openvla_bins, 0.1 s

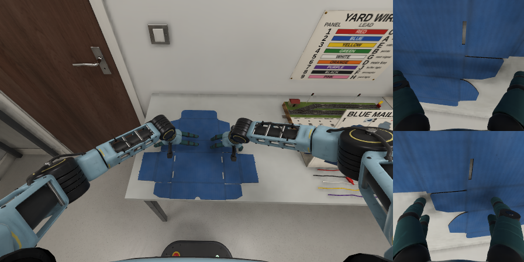R 139 62 795, -9 29 95, -99 -9 -7, 112, tips 19 -66 131, 19 66 131, -19 66 131, -19 -66 131. L -92 50 800, 11 28 95, -99 4 10, 112, tips 19 95 113, 19 -95 113, -19 -95 113, -19 95 113. Base. Head 1 53. Camera 1503, 0 -60 -80

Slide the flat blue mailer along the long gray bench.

128 128 128 128 128 128 255 128 128 128 128 128 128 128 128 128 128 128 128 128 131 131 128 128 128 255 128 128 128 128 128 128 128 128 128 128 128 128 128 128 128 128 128
